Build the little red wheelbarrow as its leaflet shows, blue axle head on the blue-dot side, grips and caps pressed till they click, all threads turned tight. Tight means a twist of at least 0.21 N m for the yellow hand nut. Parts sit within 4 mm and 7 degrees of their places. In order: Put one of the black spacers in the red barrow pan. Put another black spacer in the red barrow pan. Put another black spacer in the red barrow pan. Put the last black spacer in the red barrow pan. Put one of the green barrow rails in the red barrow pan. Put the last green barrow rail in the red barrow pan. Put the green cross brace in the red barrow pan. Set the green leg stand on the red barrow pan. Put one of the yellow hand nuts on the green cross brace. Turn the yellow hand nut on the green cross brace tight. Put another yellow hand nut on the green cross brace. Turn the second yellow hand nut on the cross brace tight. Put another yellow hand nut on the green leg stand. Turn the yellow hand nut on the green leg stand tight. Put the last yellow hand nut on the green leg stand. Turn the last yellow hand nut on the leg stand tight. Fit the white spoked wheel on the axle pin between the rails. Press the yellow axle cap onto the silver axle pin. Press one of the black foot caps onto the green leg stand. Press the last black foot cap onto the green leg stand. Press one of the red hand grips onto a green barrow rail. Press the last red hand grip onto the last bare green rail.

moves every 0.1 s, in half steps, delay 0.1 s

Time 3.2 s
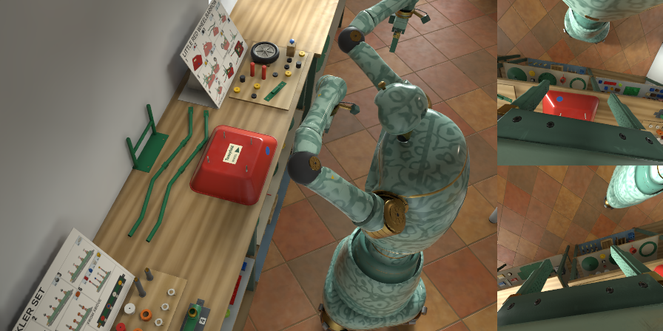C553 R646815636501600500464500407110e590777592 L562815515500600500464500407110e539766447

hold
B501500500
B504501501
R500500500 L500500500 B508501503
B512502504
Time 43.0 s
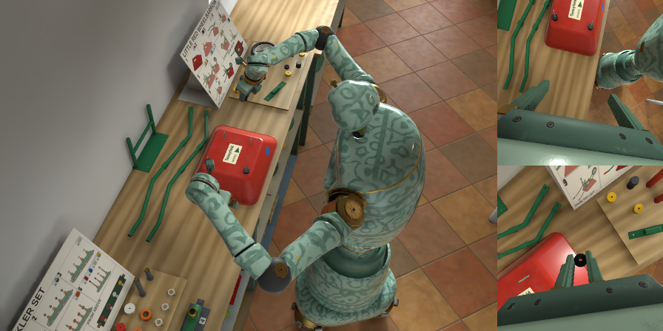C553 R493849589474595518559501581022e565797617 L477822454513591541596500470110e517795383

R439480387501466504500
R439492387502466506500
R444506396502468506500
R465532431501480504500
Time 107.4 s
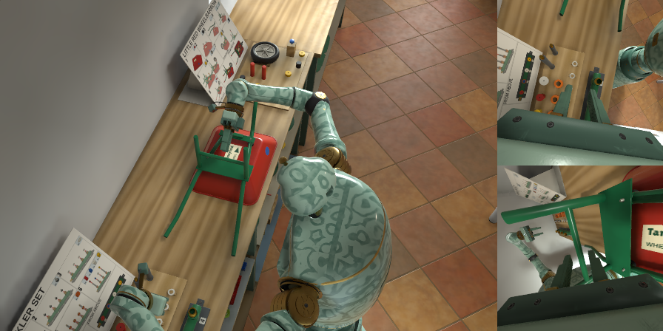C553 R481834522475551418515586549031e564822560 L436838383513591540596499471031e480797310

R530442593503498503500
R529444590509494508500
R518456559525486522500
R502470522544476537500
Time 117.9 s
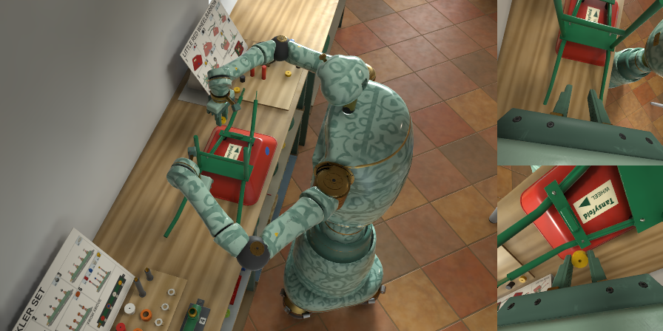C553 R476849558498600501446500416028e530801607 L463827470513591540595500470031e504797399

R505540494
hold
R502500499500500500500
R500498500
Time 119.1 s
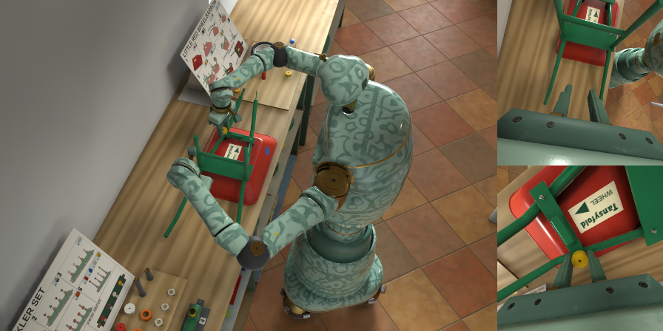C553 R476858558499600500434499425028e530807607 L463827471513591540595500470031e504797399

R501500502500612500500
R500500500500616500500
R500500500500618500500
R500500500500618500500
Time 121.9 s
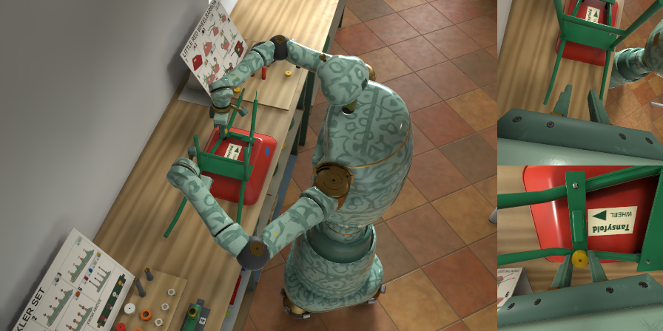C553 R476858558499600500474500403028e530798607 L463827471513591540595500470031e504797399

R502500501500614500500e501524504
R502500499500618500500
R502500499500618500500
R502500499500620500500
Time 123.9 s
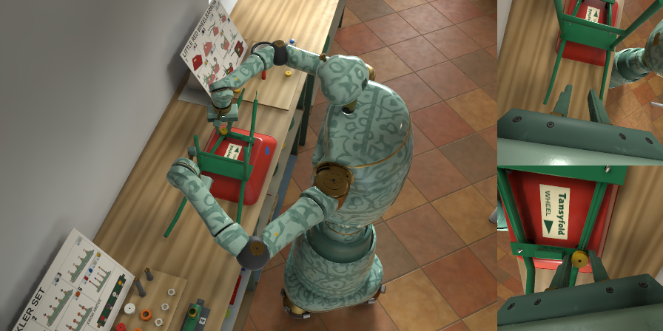C553 R476858558499600501403499474033e530803607 L463827471513591540595500470031e504797399

R502498499498382501500
R500500500500380500500
R500500500500382500500
R499498498500392500500
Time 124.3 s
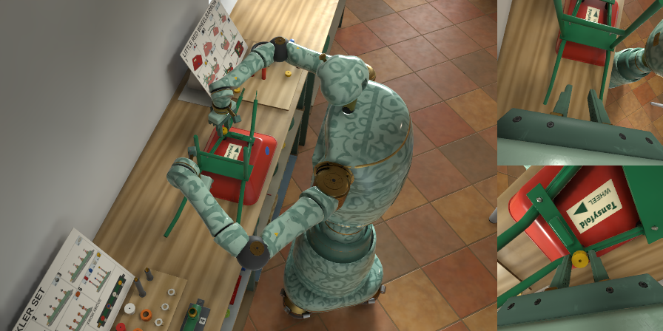C553 R476858558499600500458500409033e530799607 L463827471513591540595500470031e504797399

R500498500500430500500
R502498499500482500467
R502498501500546500500e501514504
R502498499500594500500
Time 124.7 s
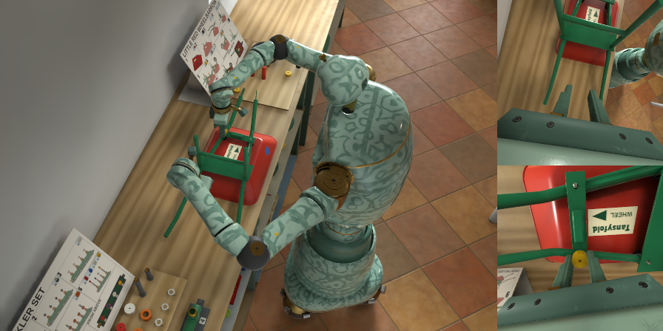C553 R476858558499600500474500403026e530798607 L463827471513591540595500470031e504797399

R502498499500614500500
R502498499500618500500
R502498499500618500500
R502498499500620500500e500528500
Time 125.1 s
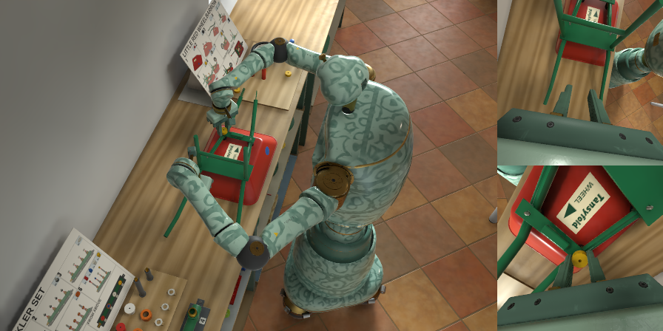C553 R476858558499600500410499457026e530802607 L463827471513591540595500470031e504797399

R502498499500620500500
R502498499500618500500
R502498499500618500500
R502498499500618500500e499528496
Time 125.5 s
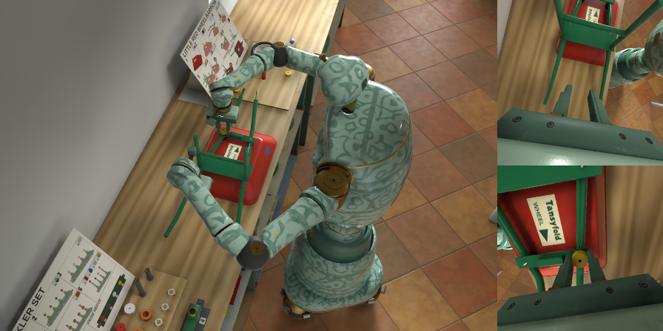C553 R477858558499600500410499543026e530807607 L463827471513591540595500470031e504797399

R501498498500618500500
R501498498500610500500
R499498498500570500500
hold
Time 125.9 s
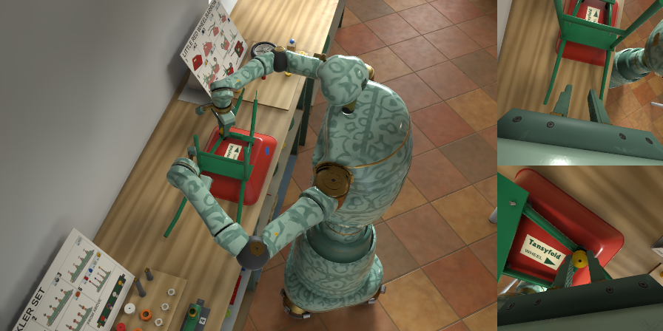C553 R477858558499600500462499592026e530812606 L463827471513591540595500470031e504797400

R500498500500504500500
hold
hold
R500498500500450500510
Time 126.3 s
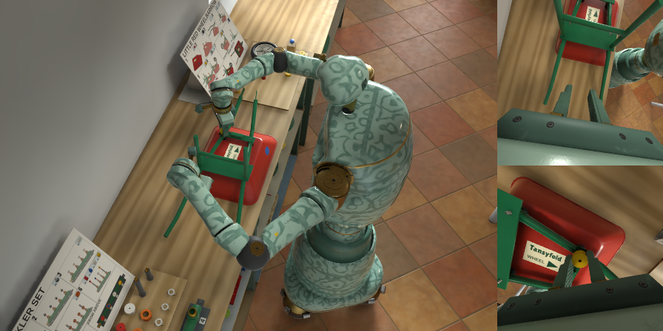C553 R477858558499600500464499593026e531812606 L463827471513591540595500470031e504797399

R500500500500400500507
R500500500500382500500e501478504
R501498502500382500500
R502498501500382500500
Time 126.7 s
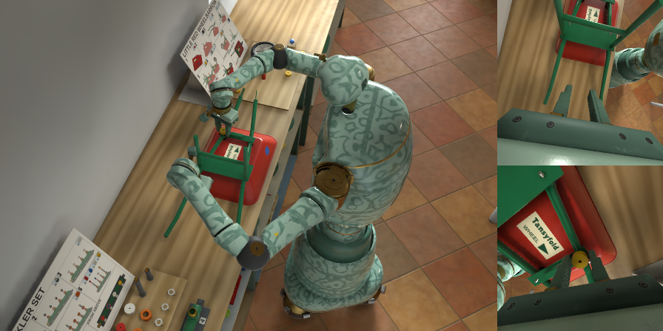C553 R476858558499600500408499539033e530807607 L463827471513591540595500470031e504797399

R501498502500382500500
R500500500500380500500e500482500
R502498499500382500500
R502498499500382500500
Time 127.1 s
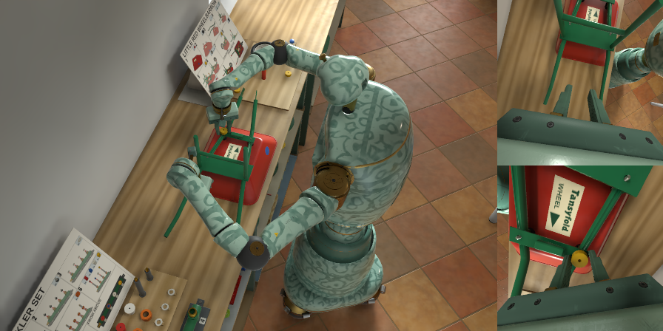C553 R476858558498600501411499454033e530802607 L463827471513591540595500470031e504797399

R500498500500382500500
R499500498499380498500
R502500499499388498500
R500498500498430501500
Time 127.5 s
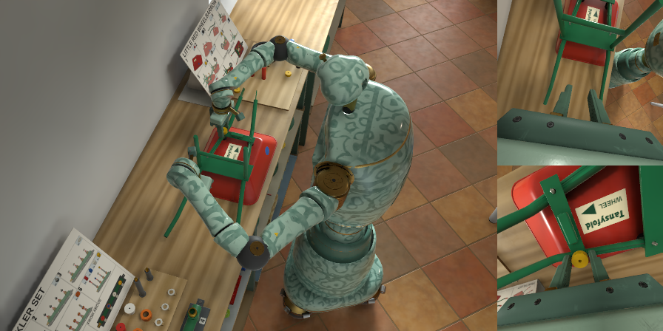C553 R476858558499600501478500403033e530797606 L463827471513591540595500470031e504797399

R500498500500484500467e501506502
R502498501500546500500
R502500499500594500500
R502500501500614500500
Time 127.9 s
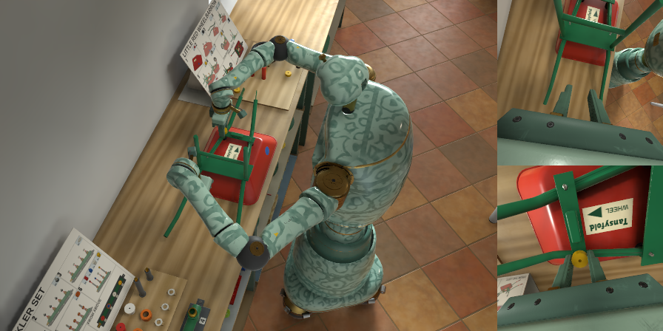C553 R476858558499600500455500411027e530799607 L463827471513591540595500470031e504797399

R502500499500620500500
R502500499500620500500
R502500499500618500500e500528500
R502500499500618500500
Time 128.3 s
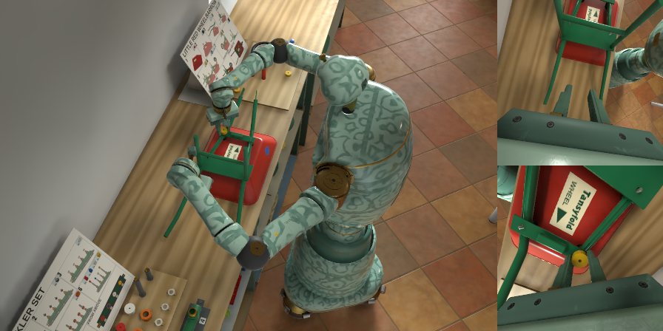C553 R476858558499600500402499478027e530803607 L463827471513591540595500470031e504797399

R502500499500618500500
R502500499500618500500
R502500499500618500500e501530498
R500500500500618500500
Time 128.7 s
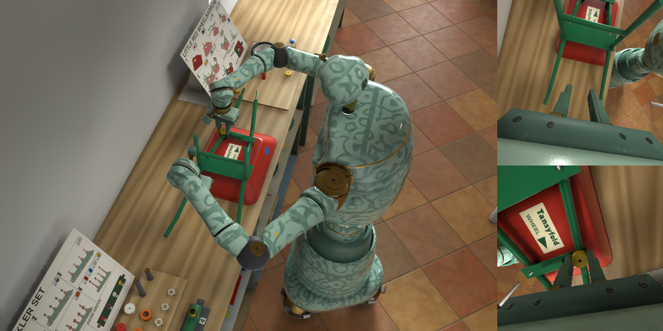C553 R477858558499600500421499562026e530809607 L463827471513591540595500470031e504797399

R500500500500610500500
R500500500500568500500
R500500500500518500510
R500500500500456500507
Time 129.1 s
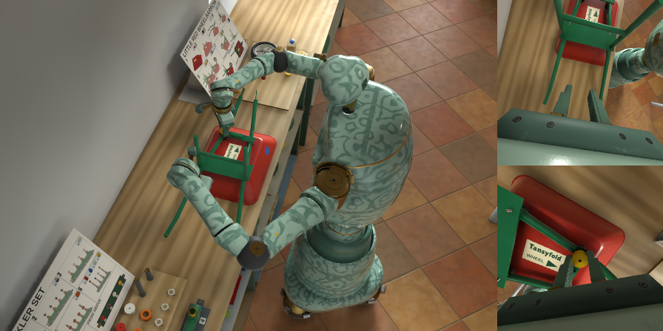C553 R477858558499600500461499592036e531812606 L463827471513591540595500470031e504797399

R500498500500406500500
R502498499500384500500e499478502
R502498499500382500500
R500500500500382500500
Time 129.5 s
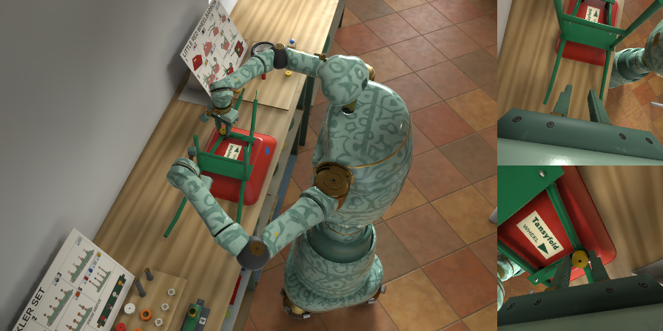C553 R477858558499600501408498539033e530807607 L463827471513591540595500470031e504797399

R500498500500382500500
R502498499499382498500
R502498499498382499500e500484500
R500498500498382501500
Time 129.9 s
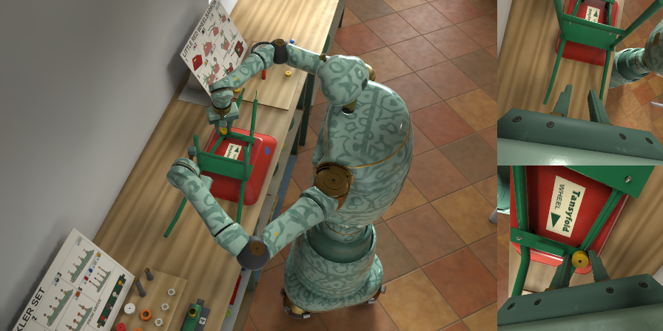C553 R476858558499600500411499454033e530802607 L463827471513591540595500470031e504797399

R501500502500382500500
R500498500500382500500
R501498498500390500500
R500498500500430500500
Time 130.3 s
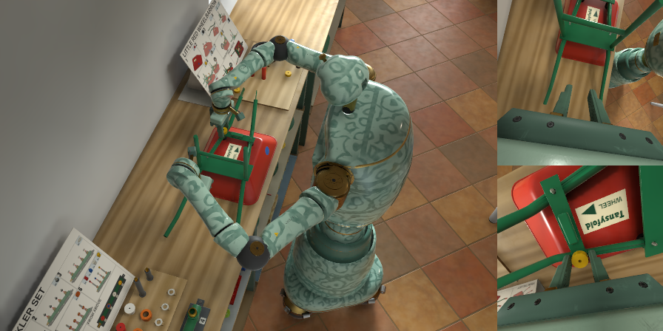C553 R476858558499600500477500403033e530797606 L463827471513591540595500470031e504797399

R501500502500482500467
R500498500500546500500e501514502
R502498499500594500500
R502498499500616500500
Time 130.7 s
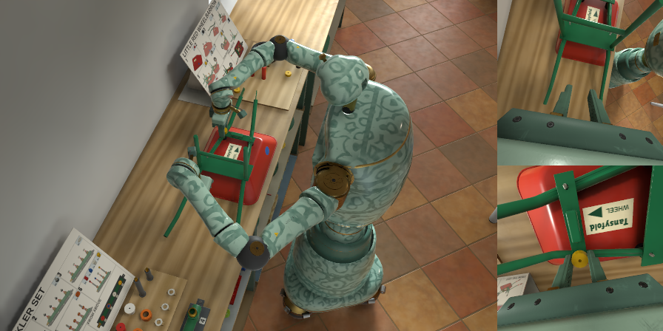C553 R476858558499600500456500410028e530799607 L463827471513591540595500470031e504797399

R502498499500620500500
R502498499500620500500
R502498499500618500500e501528502
R502498499500618500500
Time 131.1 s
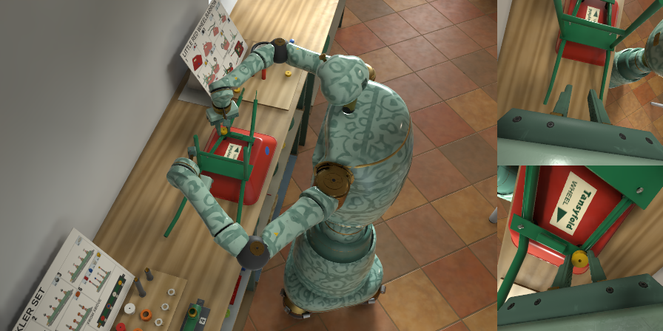C553 R476858558499600500402499478028e530803607 L463827471513591540595500470031e504797399

R501498498500618500500
R501498498500618500500
R501498498500618500500
R501498498500618500500e501530496
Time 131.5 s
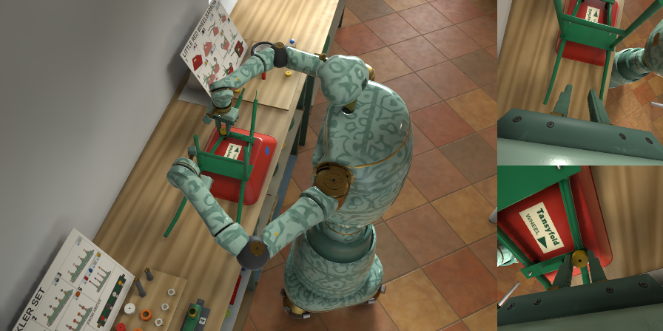C553 R477858558499600500421499562028e530808607 L463827471513591540595500470031e504797399

R499498498500610500500
R499498498500570500500
hold
hold
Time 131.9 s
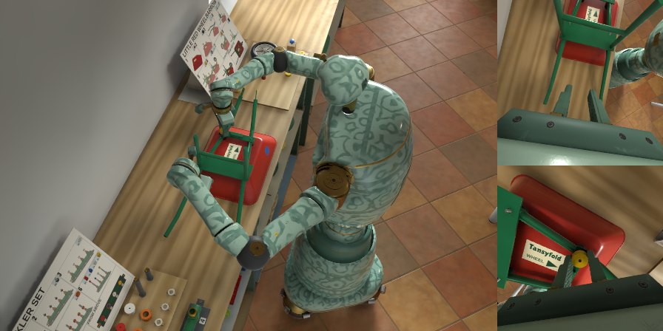C553 R477858558499600501463499593028e531812606 L463827471513591540595500470031e504797399

hold
R500498500500450500510
R500498500500400500505
R500498500498382501500e499478504
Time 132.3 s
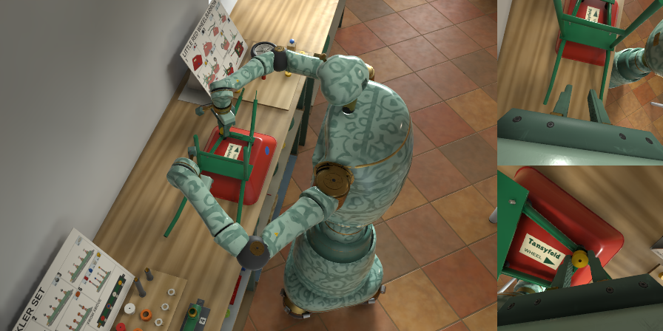C553 R477858558499600501434499575033e530809607 L463827471513591540595500470031e504797399

R500498500498380501500
R502500501500382500500
R502498501500380500500
R502498499500382500500
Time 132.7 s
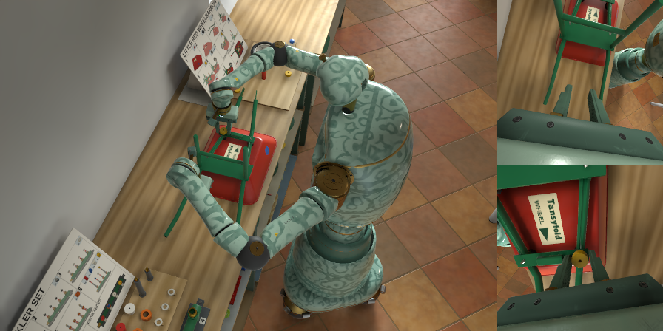C553 R477858558499600500400499496033e530804607 L463827471513591540595500470031e504797399

R500498500500382500500e499482498
R499498498500382500500
R500500500500382500500
R502498499500382500500
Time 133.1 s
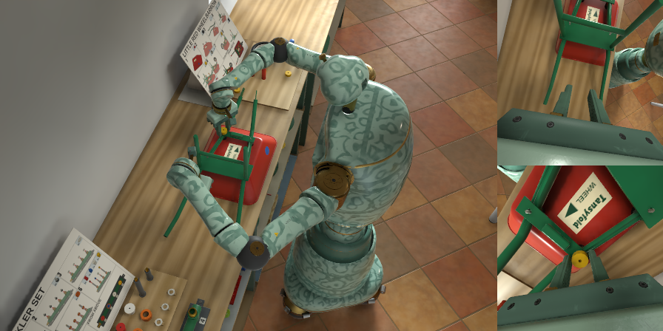C553 R476858558498600501439500420033e530799607 L463827471513591540595500470031e504797399

R502498499499388498500
R500498500499430498500
R500500500500484500467
R502500499500546500500e501516504
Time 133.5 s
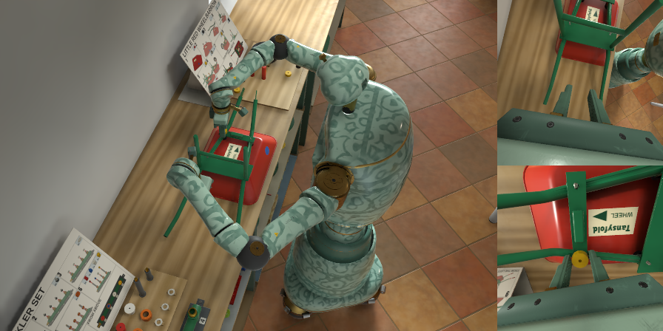C553 R476858558499600501487500401033e530796606 L463827471513591540595500470031e504797399

R502498501500594500500
R502498499500616500500
R502498499500620500500
R502498499500618500500
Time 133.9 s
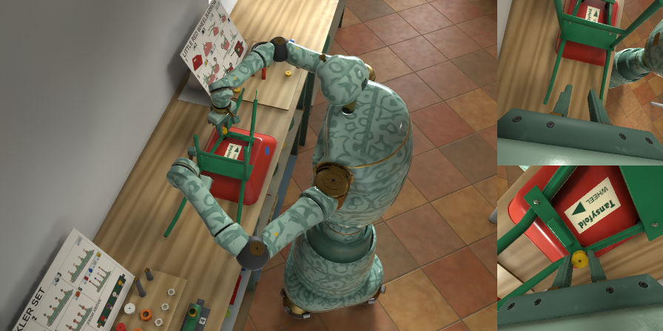C553 R476858558499600500421499439028e530801607 L463827471513591540595500470031e504797399

R502498499500618500500e501526502
R502498499500618500500
R502498499500618500500
R502498499500620500500
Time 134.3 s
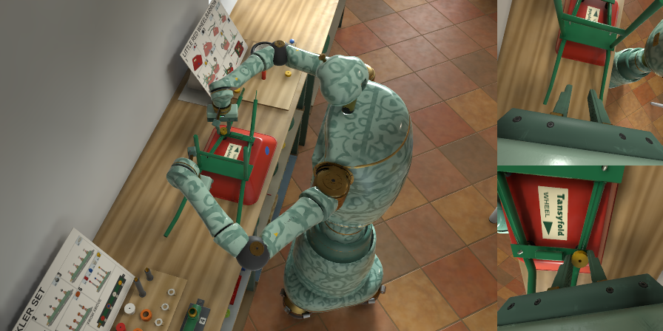C553 R477858558499600500402499522028e530806607 L463827471513591540595500470031e504798399

R502498499500618500500e501528496
R502498499500618500500
R502498499500610500500
R500498500500570500500
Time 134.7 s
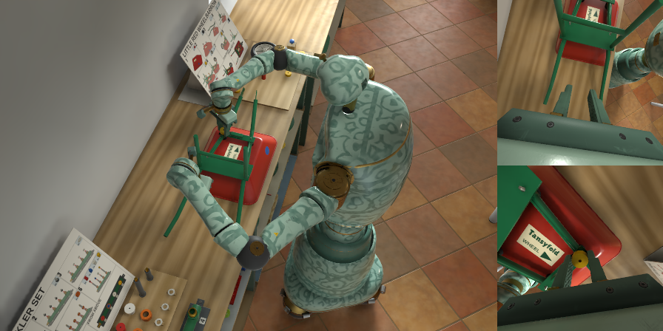C553 R477858558499600500453499588028e531811607 L463827471513591540595500470031e504797399

R500498500500518500510
R500498500500454500505
R502500499500406500500
R502500499500386500500e499480502
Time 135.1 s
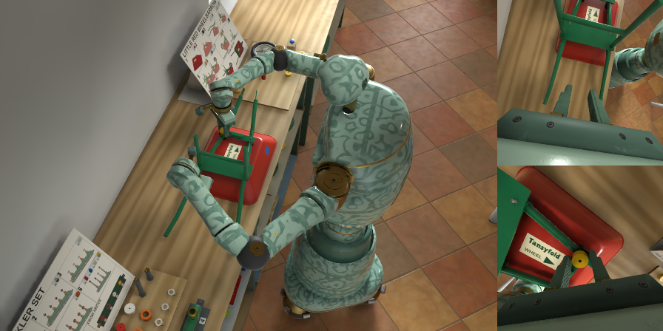C553 R477858558499600500433499575033e531809607 L463827471513591540595500470031e504797399

R502498499500382500500
R500498500500382500500
R500498500500380500500
R502498499499382498500e500482500
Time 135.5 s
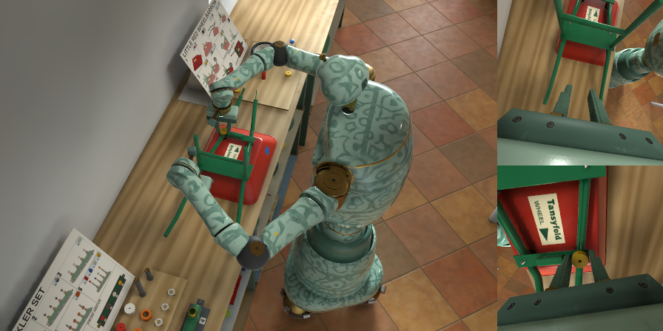C553 R476858558498600501400498496033e530804607 L463827471513591540595500470031e504797399

R502498499499380498500
R500500500498382501500
R500500500498382501500
R500498500500382500500
